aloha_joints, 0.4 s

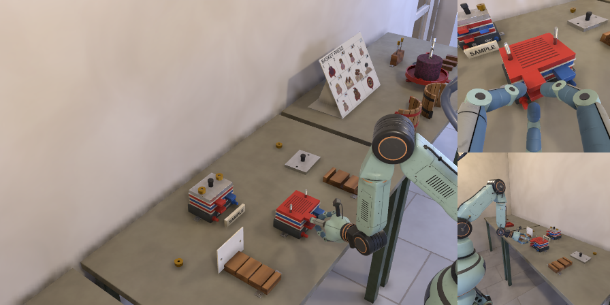R joints -21 40 139 42 -70 128, 480 31 91, 85 -33 -42, -52 -67 -53, 23, tips 0 -19 146, 16 9 146, -18 10 147. Torso joints 308. Base. Camera -99 1203 1269, 52 -64 -57, -78 -62 -2
[-0.372, 0.698, 2.432, 0.730, -1.215, 2.227, 0.16, 0.000, -0.019, 0.146, 0.016, 0.009, 0.146, -0.018, 0.010, 0.147, 0.308, 0.000, 0.000, 0.000]

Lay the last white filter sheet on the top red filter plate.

[-0.343, 0.554, 2.386, 0.676, -0.919, 2.235, 0.30, 0.000, -0.030, 0.147, 0.026, 0.014, 0.147, -0.026, 0.014, 0.147, 0.308, 0.000, 0.000, 0.000]
